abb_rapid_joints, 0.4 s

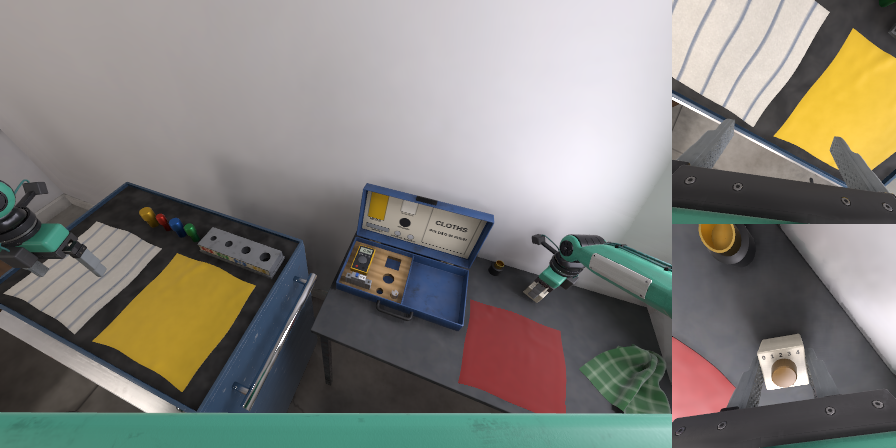R joints 44 58 -73 57 82 -59 -38, 549 -613 37, 0 -1 -100, 58 -81 0, 45. L joints -13 87 5 110 84 -84 20, 441 544 322, 0 0 -100, 0 -100 0, 110. Torso joints 840. Base. Head 0 49. Camera 133 0 827, 65 0 -76, 0 -100 0
T_ROB_R: MoveAbsJ [44.4,58.2,-72.9,57.4,81.9,-58.8,-37.7], vmax, fine, tool0;
T_ROB_R: g_MoveTo 44.9;
T_ROB_L: MoveAbsJ [-12.5,86.6,4.7,110.0,84.2,-83.8,19.8], vmax, fine, tool0;
T_ROB_L: g_MoveTo 110.0;
Set_torso [839.7];
Set_base [0.0,0.0,0.0];
Set_head [0.1,49.3];

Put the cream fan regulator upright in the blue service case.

T_ROB_R: MoveAbsJ [46.6,62.4,-71.9,71.4,77.4,-64.2,-15.3], vmax, fine, tool0;
T_ROB_R: g_MoveTo 35.0;
T_ROB_L: MoveAbsJ [-12.0,87.0,3.8,109.9,84.5,-83.3,19.8], vmax, fine, tool0;
Set_head [0.2,49.2];
